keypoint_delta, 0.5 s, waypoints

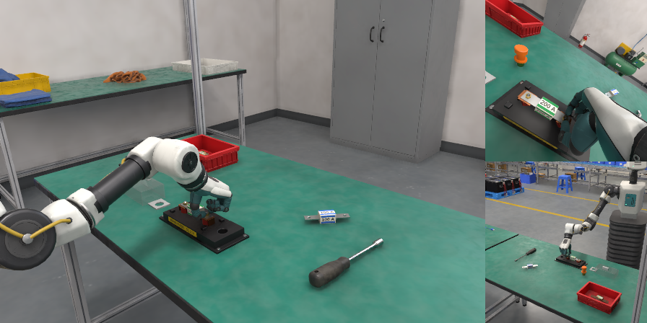R -104 472 890, -12 99 11, 70 1 71, 3, tips 17 33 107, 18 60 108, 7 44 70, -10 41 61, -22 40 56. Base. Camera 513, -1 35 94, 100 4 0

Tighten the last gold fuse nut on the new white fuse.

R501501502519502500484497504t500505500i500495500m500500505r500500504l501499504 B500500500
